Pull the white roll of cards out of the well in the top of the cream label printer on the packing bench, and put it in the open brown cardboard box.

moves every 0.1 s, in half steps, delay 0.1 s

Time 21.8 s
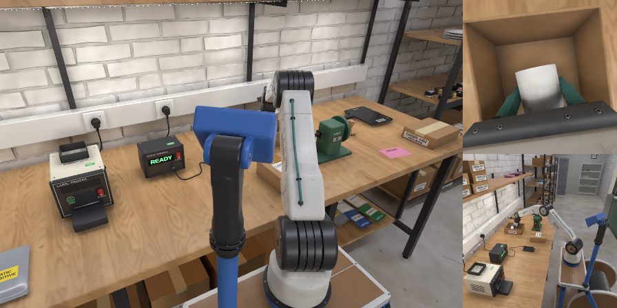C531 R541670585491593536582486555070

hold
hold
R499490498
R499476496
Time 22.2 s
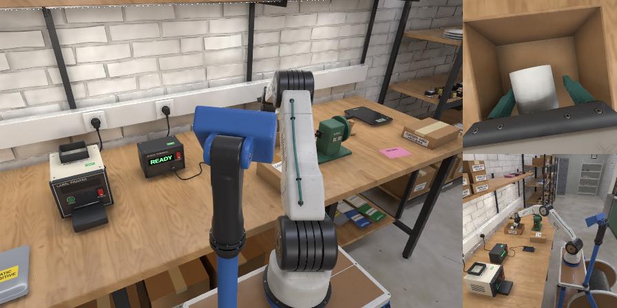C531 R541671585491593536582487555090

R499456490
R498436482
R499422473500500500520
R502414465
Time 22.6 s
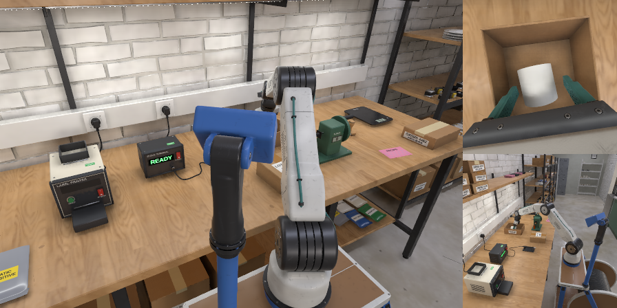C531 R540662583491593536582487555090

R508416457
R510418450
R513424447
R515432448
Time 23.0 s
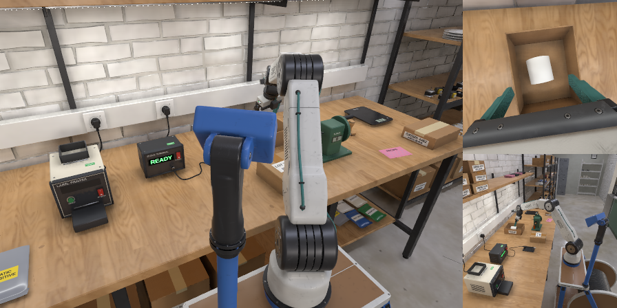C531 R541643573491593536582486555110

R514448457
R510464469
R506482481
hold
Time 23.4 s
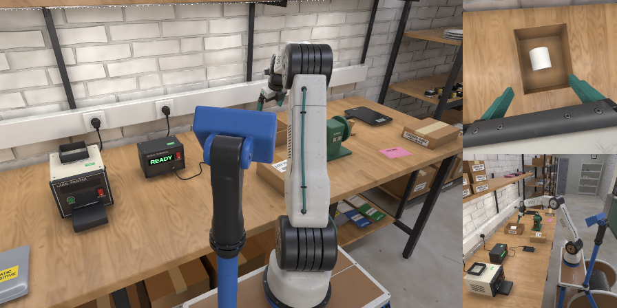C531 R544631564491593536582487555110

hold
hold
hold
hold
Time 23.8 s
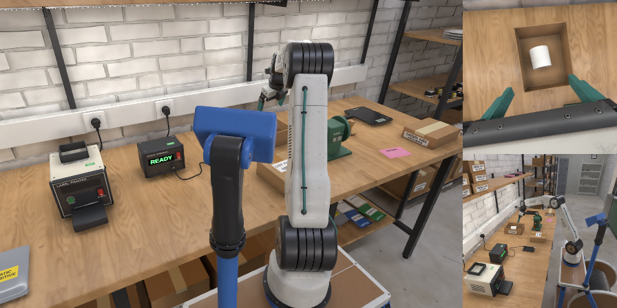C531 R545630563491593536582487555110

hold
hold
hold
hold
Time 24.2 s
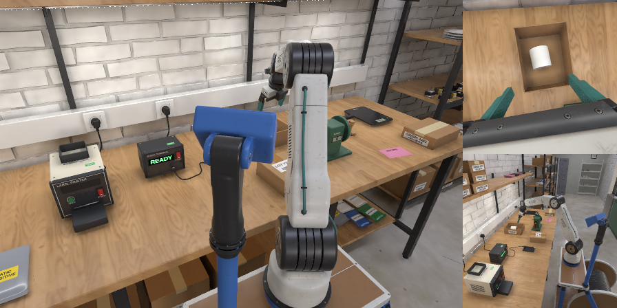C531 R545630563491593536582487555110

hold
hold
hold
hold
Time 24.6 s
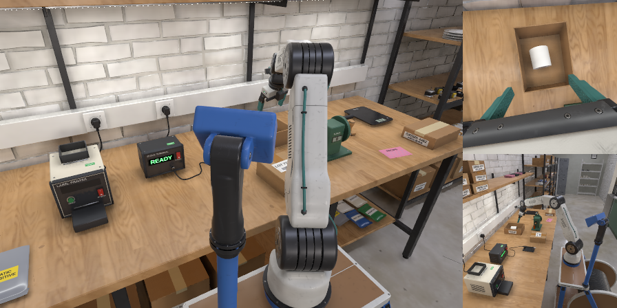C531 R545630563491593536582487555110

done
